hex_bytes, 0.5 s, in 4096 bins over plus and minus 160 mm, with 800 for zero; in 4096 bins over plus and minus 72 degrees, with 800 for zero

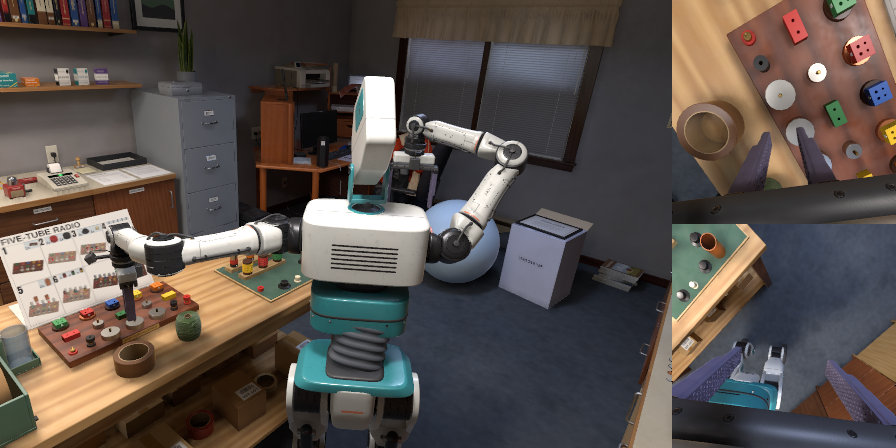R 268 478 1415, 0 100 0, 100 0 -5, 128. L -585 790 1161, -1 100 0, -51 0 86, 39. Base. Camera 884, 2 37 93, 100 -5 0

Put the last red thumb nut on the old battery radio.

8008008008008008000002C28D28018087FD5CEB2A800800800
